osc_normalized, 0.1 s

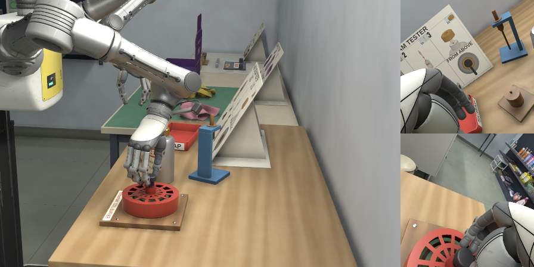R 498 -465 94, 0 1 -100, -45 -89 -1, 32, tips 15 26 134, 24 74 135, 7 75 135, -11 75 131. L 384 -3 173, 0 0 -100, -100 0 0, 33, tips 15 -26 134, 25 -75 135, 6 -75 135, -11 -76 132. Base. Camera 657 -1695 577, -3 96 -29, 100 4 3

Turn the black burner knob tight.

[-0.004, -0.003, -0.004, -0.004, 0.001, 0.345, 0.39, 0.000, 0.000, 0.000, 0.000, 0.000, 0.000, 0.000, 0.000, 0.000, 0.000, 0.000, 0.000, 0.000, 0.000, 0.000, 0.000, 0.000, 0.000, 0.36, 0.000, 0.000, 0.000, 0.000, 0.000, 0.000, 0.000, 0.000, 0.000, 0.000, 0.000, 0.000, 0.000, 0.000, 0.000]
